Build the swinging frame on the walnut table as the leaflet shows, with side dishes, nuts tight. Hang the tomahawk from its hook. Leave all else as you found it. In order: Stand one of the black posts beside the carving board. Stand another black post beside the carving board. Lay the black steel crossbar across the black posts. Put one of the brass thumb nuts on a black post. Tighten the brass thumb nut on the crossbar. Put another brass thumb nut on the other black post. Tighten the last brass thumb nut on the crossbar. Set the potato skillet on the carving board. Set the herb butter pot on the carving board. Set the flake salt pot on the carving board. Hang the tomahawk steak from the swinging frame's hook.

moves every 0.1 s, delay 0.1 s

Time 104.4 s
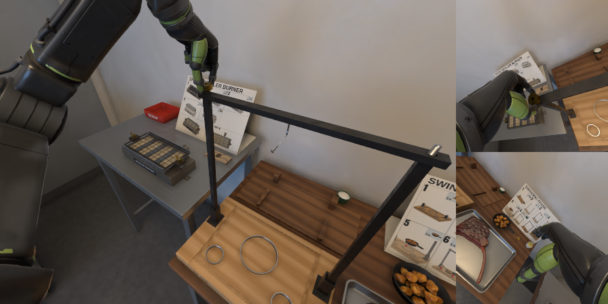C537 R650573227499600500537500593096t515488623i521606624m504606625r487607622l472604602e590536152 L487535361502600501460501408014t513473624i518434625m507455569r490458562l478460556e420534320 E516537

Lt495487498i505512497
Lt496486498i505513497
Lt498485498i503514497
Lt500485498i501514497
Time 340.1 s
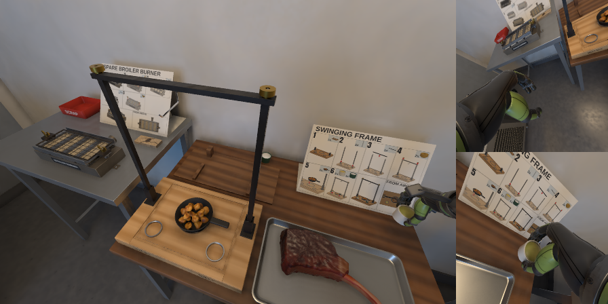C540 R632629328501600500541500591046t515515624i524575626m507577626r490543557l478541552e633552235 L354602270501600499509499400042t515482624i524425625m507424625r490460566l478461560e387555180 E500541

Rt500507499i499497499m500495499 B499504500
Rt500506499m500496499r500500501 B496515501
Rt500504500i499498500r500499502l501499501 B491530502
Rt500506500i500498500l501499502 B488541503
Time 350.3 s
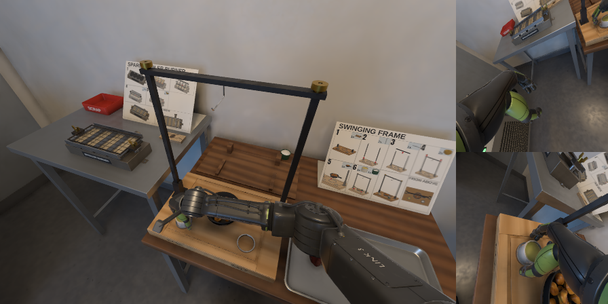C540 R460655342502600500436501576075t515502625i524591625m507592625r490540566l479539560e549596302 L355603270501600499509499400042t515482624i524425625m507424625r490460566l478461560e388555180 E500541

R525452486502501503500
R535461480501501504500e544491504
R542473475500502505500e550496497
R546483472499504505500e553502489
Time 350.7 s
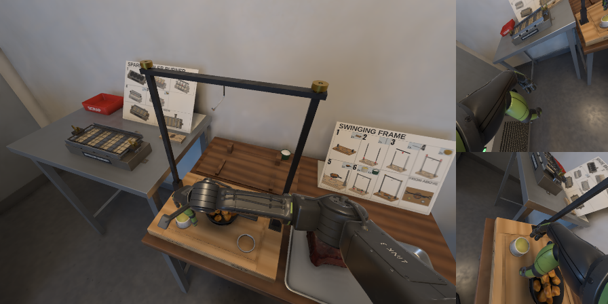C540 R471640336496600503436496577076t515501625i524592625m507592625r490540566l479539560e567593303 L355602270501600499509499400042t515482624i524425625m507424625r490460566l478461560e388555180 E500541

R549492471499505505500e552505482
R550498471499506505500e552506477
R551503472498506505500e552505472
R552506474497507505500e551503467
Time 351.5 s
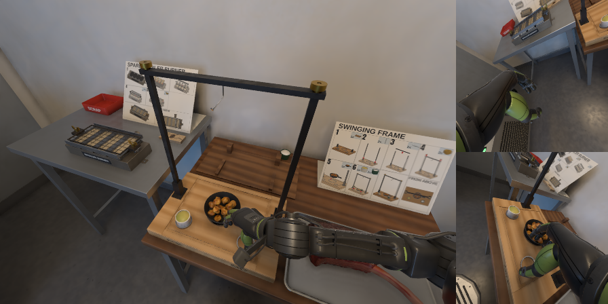C540 R512640314482598501454491588076t515501625i524592625m507592625r490540566l479539560e611593276 L354603270501600499509499400042t515482624i524425625m507424625r490460566l478461560e388555180 E500541

R556506490497510504500
R556506494497510504500
R556505500496510503500
R556503506496511502500
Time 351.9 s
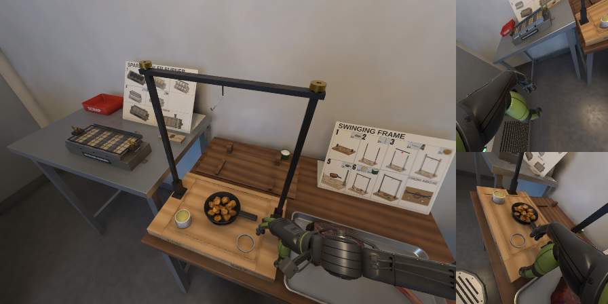C540 R535643310476597500467492594076t515501625i524592625m507592625r490540566l479539560e626581257 L354603270501600499509499400042t515482624i524425625m507424625r490460566l478461560e387555180 E500541

R555502514497511502500
R552501520497511501500
R549500527497512500500
R546499533498512499500
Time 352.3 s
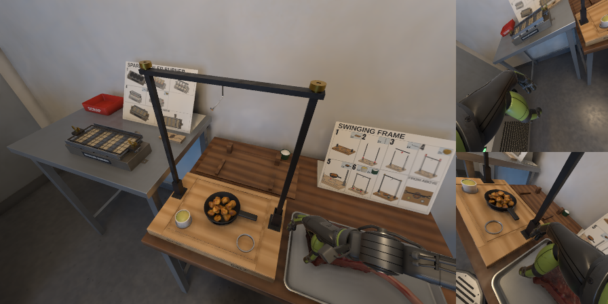C540 R558643316474597499484496599076t515501625i524592625m507592625r490540566l479539560e631570249 L354603270501600499509499400042t515482624i524425625m507424625r490460566l478461560e387555180 E500541

R541499538499511498500
R537500542499510498500
R532502545499509497500e495505519
R529503547500509495500
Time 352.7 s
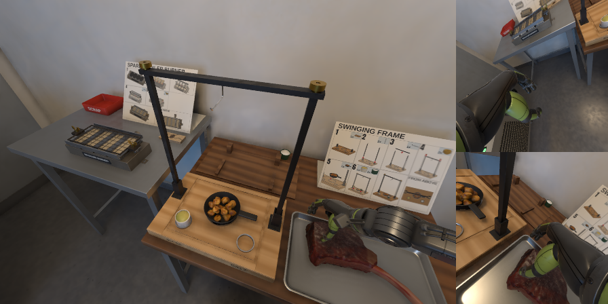C540 R575644333476597501500499600076t515501625i524592625m507592625r490540566l479539560e630570253 L354603270501600499509499400042t515482624i524425625m507424625r490460566l478461560e387555180 E500541

R525504549501509494500
R522506550501509494500
R520507551501508494500
R517508548502507493500
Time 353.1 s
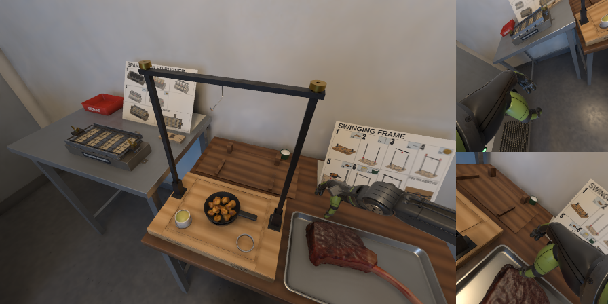C540 R586646354484599504512498599076t515501625i524592625m507592625r490540566l479539560e624576265 L354602270501600499509499400042t515482624i524425625m507424625r490460566l478461560e387555180 E500541

R510505530
R503502510
hold
hold
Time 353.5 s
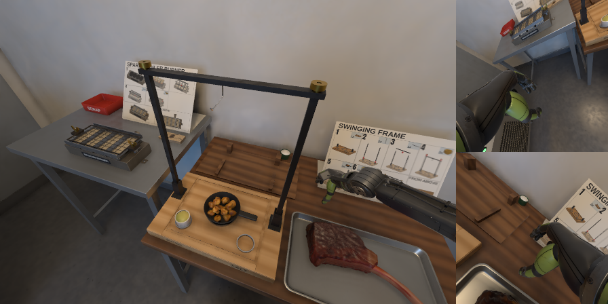C541 R590648364489599506516496599076t515501625i524592625m507592625r490540566l479539560e621579270 L354603270501600499509499400042t515482624i524425625m507424625r490460566l478461560e387555180 E500541

hold
hold
hold
R500501501
hold
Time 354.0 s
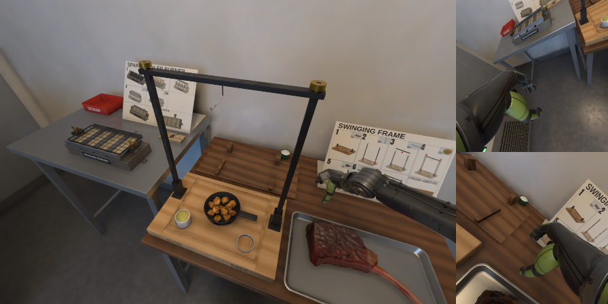C540 R590648364489599506516495599076t515501625i524592625m507592625r490540566l479539560e621579270 L354603270501600499509499400042t515482624i524425625m507424625r490460566l478461560e387555180 E500541

hold
hold
B503499502
B514496509
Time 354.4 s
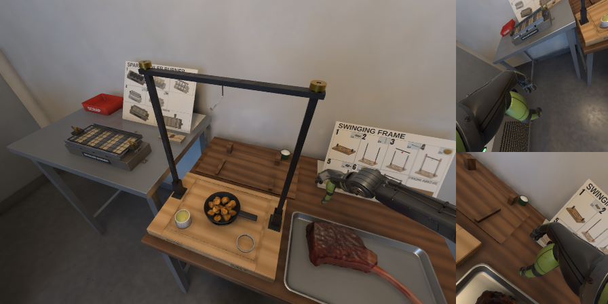C540 R590648365490599506516495599076t515501625i524592625m507592625r490540566l479539560e621579271 L354603270501600499509499400042t515482624i524425625m507424625r490460566l478461560e387555180 E500541

B528491518
B541488527
B549485532
B553484535
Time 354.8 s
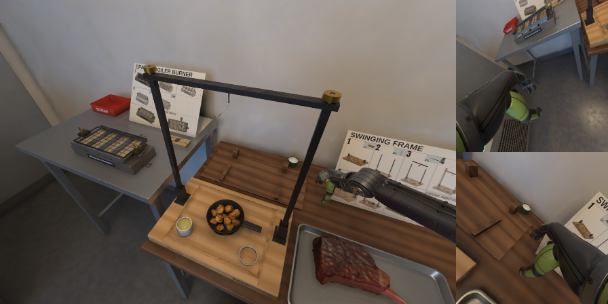C540 R590648365490599506516495599076t515501625i524592625m507592625r490540566l479539560e621579272 L354603271501600499509499400042t515482624i524425625m507424625r490460566l478461560e387555182 E500541

B551485534
R500497497 B545487530
B534490522
B520494514
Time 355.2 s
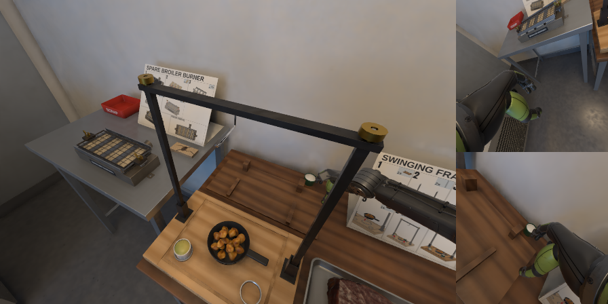C541 R589649363489599506516496599076t515501625i524592625m507592625r490540566l479539560e620579268 L354602269500600498509498400042t515482624i524425625m507424625r490460566l478461560e387555178 E500541

hold
hold
hold
hold
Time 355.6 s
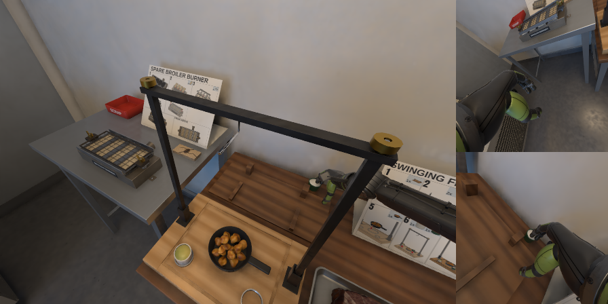C540 R590648364490599507516495599076t515501625i524592625m507592625r490540566l479539560e621579271 L354602270501600499509499400042t515482624i524425625m507424625r490460566l478461560e388555180 E500541

hold
hold
hold
hold
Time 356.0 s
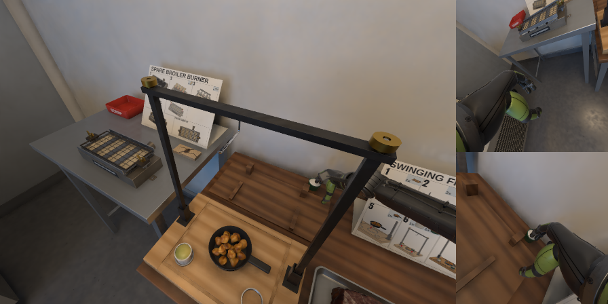C541 R590648364489599506516496599076t515501625i524592625m507592625r490540566l479539560e621579270 L354602270501600499509499400042t515482624i524425625m507424625r490460566l478461560e387555180 E500541

hold
R506504520501503497500
R511510541502505494500
R511513549502506493500
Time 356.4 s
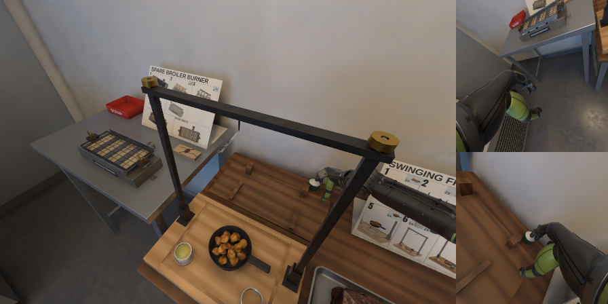C540 R592650373494599508520493598076t515501625i524592625m507592625r490540566l479539560e616582277 L354602270501600499509499400042t515482624i524425625m507424625r490460566l478461560e387555180 E500541

R510513546503506493500
R508510535503505494500
R505506522502503496500
R503502510
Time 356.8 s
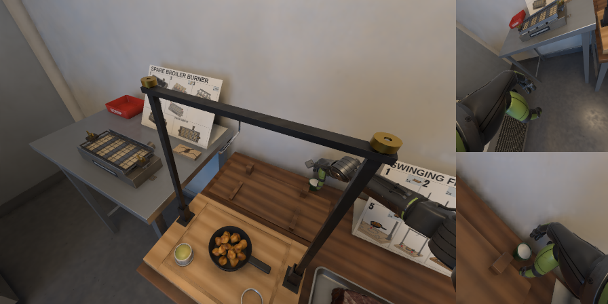C541 R596655387502599510525489596076t515501625i524592625m507592625r490540566l479539560e604586288 L354603270501600499509499400042t515482624i524425625m507424625r490460566l478461560e387555180 E500541

R501500503501501499500
hold
hold
R501509501
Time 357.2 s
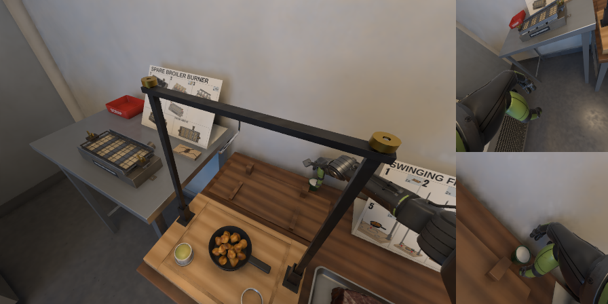C540 R596655389503599511526488596076t515501625i524592625m507592625r490540566l479539560e603586289 L354603270501600499509499400042t515482624i524425625m507424625r490460566l478461560e387555180 E500541

R502519502
R502524502
R501522501
R501518500
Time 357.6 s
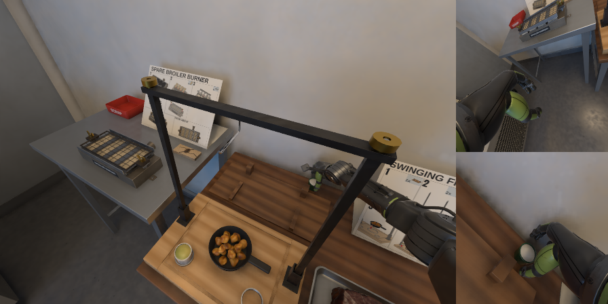C540 R597664389503599511526489596076t515501625i524592625m507592625r490540566l479539560e598590291 L354603270501600499509499400042t515482624i524425625m507424625r490460566l478461560e387555180 E500541

R501513500
R500507499
hold
hold
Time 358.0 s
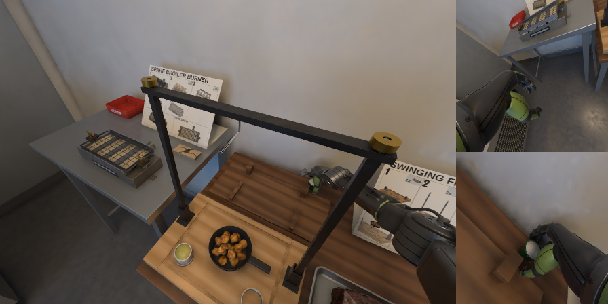C540 R597668389504599511526488596076t515501625i524592625m507592625r490540566l479539560e595592291 L354603270501600499509499400042t515482624i524425625m507424625r490460566l478461560e387555180 E500541

hold
R501499500
Rt500505500i500494500m500494500
Rt500511500i500488500m500488500
Rt500511500i500488500m500488500
Rt500511500i500490500m500490500
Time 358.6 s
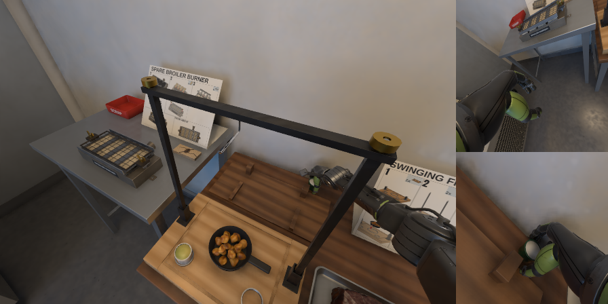C540 R597668390504599511526488596057t515510625i524582626m507582626r490540566l479539560e595592291 L354603270501600499509499400042t515482624i524425625m507424625r490460566l478461560e387555180 E500541

Rt500503500i500495500m500499500
Rt500503500i500497500m500502500
Rt500501500m500498500
Rt500507499i500496499m500494499r500500498l500500498
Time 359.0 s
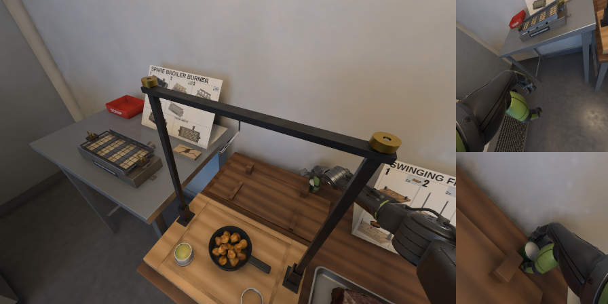C540 R597668390504599511526488596050t515514625i524577626m507581626r490540566l479539560e595592291 L354603270501600499509499400042t515482624i524425625m507424625r490460566l478461560e387555180 E500541

Rt501512498i499494499m500491498r500500497
Rt501513498i499494499l501500497
Rt501514498i499492499m499491498r500500497
Rr500500497l501501498
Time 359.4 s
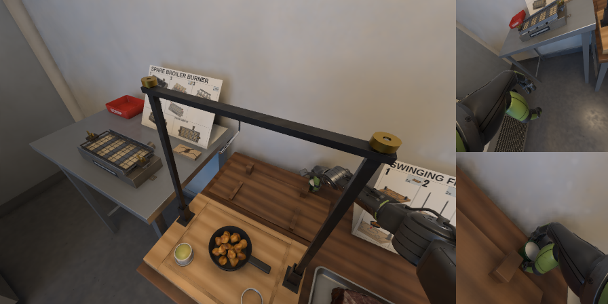C540 R597668390504599511526488596046t515516624i523576625m507578625r490540563l479539557e595592291 L354603270501600499509499400042t515482624i524425625m507424625r490460566l478461560e387555180 E500541

Rr500500497l500500498
Rt500513498i500494499r500500497l500500498
Rt500511499m500493499l500500498
Rt500510499i500495500m501494499r500501497l500501498
Rl500501498
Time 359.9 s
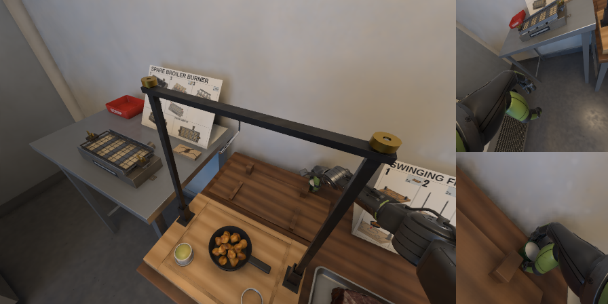C540 R597668390504599511526488596046t515515624i524575625m506577625r491540559l479540554e595592291 L354603270501600499509499400042t515482624i524425625m507424625r490460566l478461560e387555180 E500541

Rt500509499i499496500m500495499l500501498
R501499499t500507499i499497499m500496499r499501499
Rt499506499r499502500
Rt499505500i500498500m500497500l500500501
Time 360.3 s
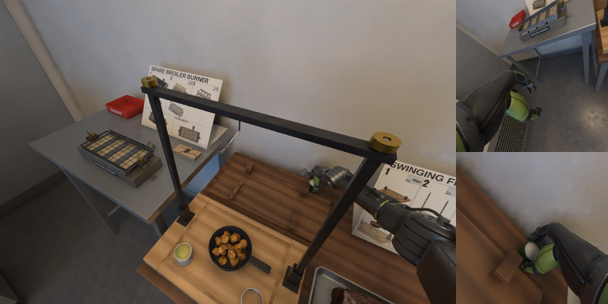C540 R597668390504599511526488596047t515514624i523575625m507577625r490542557l478541552e595592291 L354603270501600499509499400042t515482624i524425625m507424625r490460566l478461560e387555180 E500541

Rt500508500i500497500m500496500r500500501
Rt500510499i500496500m500495499
R501490499r500500499l500500499e507493499
R502475498t500507499i500497499m500496499e517486496
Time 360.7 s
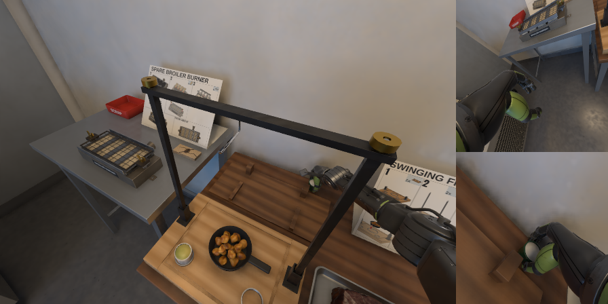C541 R597667389504599511526488596047t515515624i524575626m507577626r490542558l478541552e596591291 L354603270501600499509499400042t515482624i524425625m507424625r490460566l478461560e387555180 E500541

R505463491t500505499i500498499r500501500l501500500
R509460478t500504500i500499500m500497500r500500502l501500502
R511463466500499500500t501505500m500497499l501499502
R509470458500497500500t501509499i499497500m500496499
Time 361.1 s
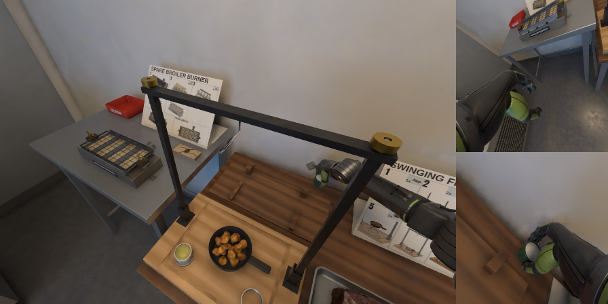C541 R600651381504599512526488596048t515514624i524575626m507577626r490542559l479541553e611584282 L354603270501600499509499400042t515482624i524425625m507424625r490460566l478461560e387555180 E500541

R500476455499494500500r500500499l500500499
R487479457499492500500i499496499m500495499
R474482462499489501500t500507499
R464486468499487501500i500497500e512488484
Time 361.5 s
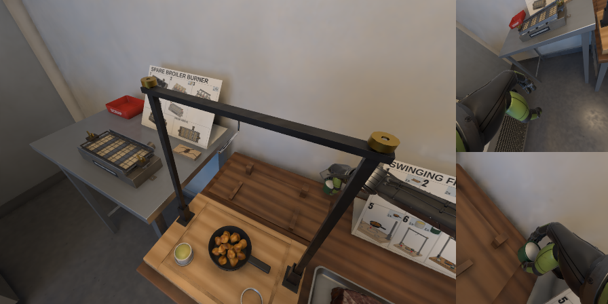C540 R595642364503599512515488598047t515514624i524574625m507577626r490542558l478541552e622577268 L354602270501600499509499400042t515482624i524425625m507424625r490460566l478461560e387555180 E500541

R457489473499486500500m500496499l500500501e507490492
R453491477500485500500
R463494484500488501500
R483498492t500506500r500500501
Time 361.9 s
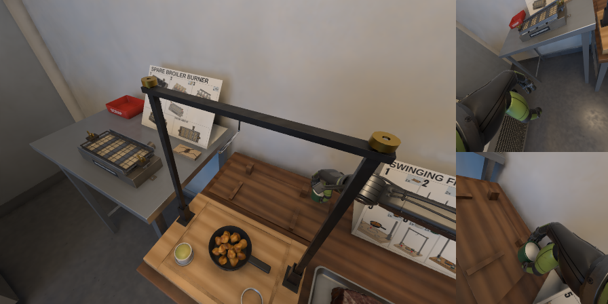C540 R577639354500599512495488599047t515514624i524575626m507577626r490542558l478541553e624575266 L354603270501600499509499400042t515482624i524425625m507424625r490460566l478461560e387555180 E500541

Rt500505500i500498499m500497499r500500502l501500501
Rt500504500r500499502
R501499501r500499502l501499502
Rt501509499i499498500m500496499
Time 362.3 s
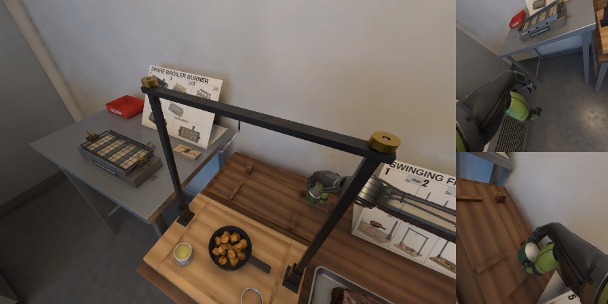C540 R576639354500599512494488599047t515513624i524574625m507577625r490541560l479540554e624575266 L354602270501600499509499400042t515482624i524425625m507424625r490460566l478461560e387555180 E500541

Rt501513499i499496500m499495499r500501499l500500499
R499499501t501514499m499494499r500501497
Rt500511499l500501498
Rt500508499m500495499r500501497l500501498
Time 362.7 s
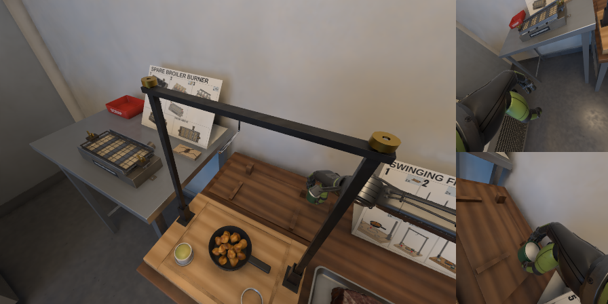C540 R576639354500599512494488599046t515515625i524575626m506577626r490542558l478541553e624575266 L354602270501600499509499400042t515482624i524425625m507424625r490460566l478461560e387555180 E500541

Rt500506499i500497499m500496499r500501499
Rt500505499l501500500
Rt500504500i500499500m500497500r500499502l501499502 B500500499
Rt500507499i500498500m500496499r500499503 B497498492
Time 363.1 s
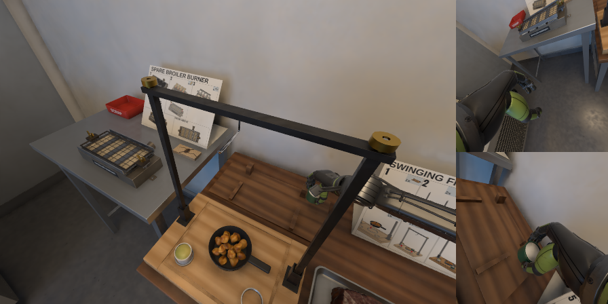C540 R576639354500599512495488599047t515514624i524574625m506577626r490542558l479541553e624575266 L354602270501600499509499400042t515482624i524425625m507424625r490460566l478461560e387555180 E500541

Rt500511499i499496500m500495499r500499501 B492495480
Rr499500499l500501499 B486492465
Rt500508500 B481490452
Rt500507499i500497499m500496499 B476487441
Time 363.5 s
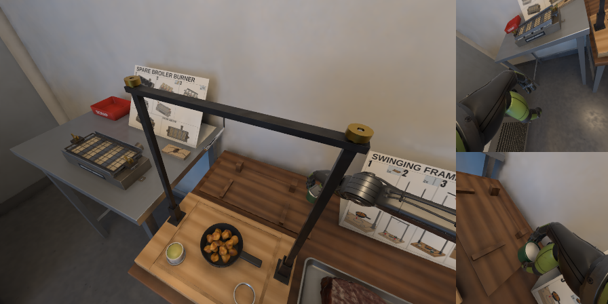C541 R576639354500599511495489599047t515514624i523574626m506577626r490542558l479541553e625575265 L354603270501600499509499400042t515482624i524425625m507424625r490460566l478461560e388555179 E500541

Rt500506499i500498499 B473485433
Rt499505499m501497499r500500501l500499501 B471485428
Ri500498500r500500502 B470485426
Rt500510499i500497500m500496499r500500501 B471485427
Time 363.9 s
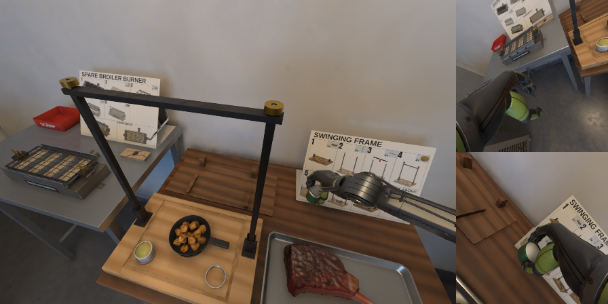C540 R576639354499599512495488599047t515514624i524574625m507577625r490542559l478540554e624575266 L354602270501600499509499400042t515482624i524425625m507424625r490460566l478461560e387555180 E500541

Rt501512499i500496500m500494499r500500499l501500499 B473486432
Rr500501498l501501498 B476487440
Rt501509500r500501498 B480489450
Rt500508500m500495499r500501498l500501499 B485492462
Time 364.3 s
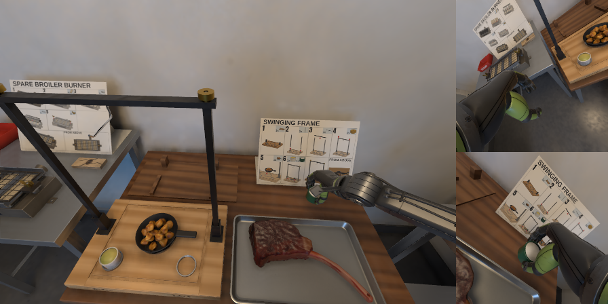C540 R576638355499599512495488599046t515514624i524574625m507577626r490542558l479541552e624575267 L354602270501600499509499400042t515482624i524425625m507424625r490460566l478461560e387555181 E500541

Rt500506500i499498500m500496499r500500499 B491495476
Rt500505499r500499501l500499501
Rt500504499m500497499r500499503l501499502
Ri500499499r500499504l501499503
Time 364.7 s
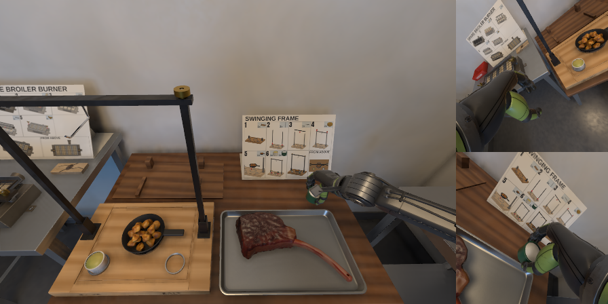C540 R576639355499599512494488599047t515513624i524574626m507577626r490542558l478541553e624576267 L354602270501600499509499400042t515482624i524425625m507424625r490460566l478461560e387555181 E500541

Rl501499503
Rt501507500i500498500
Rt501512499i499497500m500495499r500500499l500500499
Rt501514499i499495500m500494499r500500497
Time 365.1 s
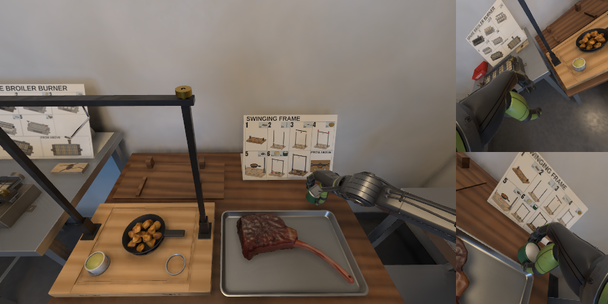C540 R576639354499599512494488599047t515514624i524574625m507577625r490541561l479540555e624575266 L354602270501600499509499400042t515482624i524425625m507424625r490460566l478461560e387555180 E500541

Rt501512499l500501498
Rt500509499i500496499m500494499r500501497l500501498
Rt500507499i500497499m500495499
R496499498500499500500t500505499i500498499m500496499r500501500
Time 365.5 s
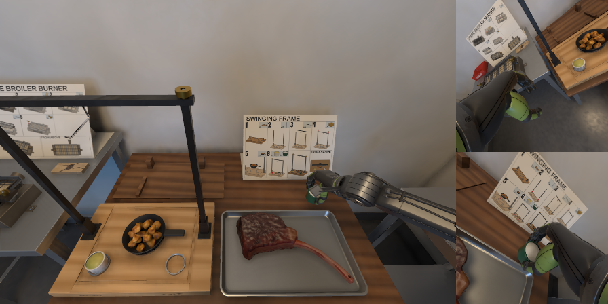C540 R576639354500599512495488599046t515514625i524574625m507577626r490542557l478541552e624575266 L354603270501600499509499400042t515482624i524425625m507424625r490460566l478461560e387555180 E500541

R478497491500493500500t500504500m500497499r500500502l501500501
R459495484500487499500t500505500l501499502
R451494480500484499500t500509499m500496499
R451494478500484500500t501512499i499497500m500495499r500500499l500501500
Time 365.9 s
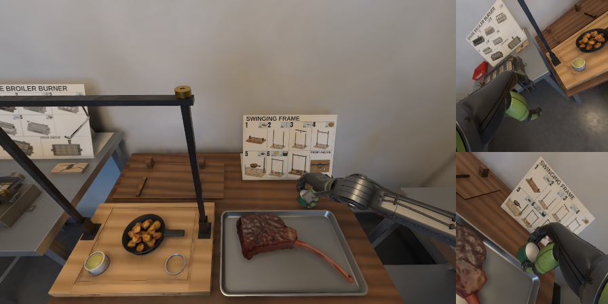C540 R561637349499599512479488597047t515514625i524574625m507577625r490542559l479540554e623577268 L354602270501600499509499400042t515482624i524425625m507424625r490460566l478461560e387555180 E500541

R452494476499485500500t501513499i499496500r500500498l500501498
R454494474499485500500t500511499r500501497e492504512
R455493473500485500500t500509499e492502513
R456493472500485501500t500507499i500497500
